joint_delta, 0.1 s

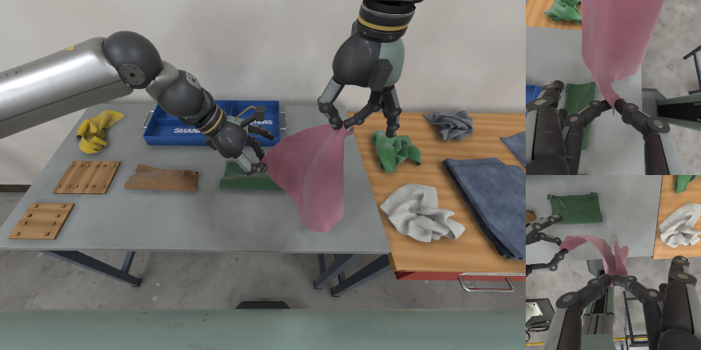R joints 148 30 -119 116 -72 45 -100, 438 -146 394, 0 0 -100, 0 -100 0, 0, tips 0 -11 143, 23 88 141, 0 5 144, -23 78 145. L joints 87 42 -79 118 -63 11 168, 462 3 246, -1 -60 -80, -100 2 0, 0, tips 0 10 144, 23 -77 146, 0 -7 145, -23 -78 145. Torso joints 808. Base. Head 0 54. Camera 128 0 665, 58 0 -81, 0 -100 0

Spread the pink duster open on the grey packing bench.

R495508502523512488521500t500512495i500502499m500484492r500500500 L552481496512430516523500t500488495i500500499m500518491r500500500 B500500500 E499500
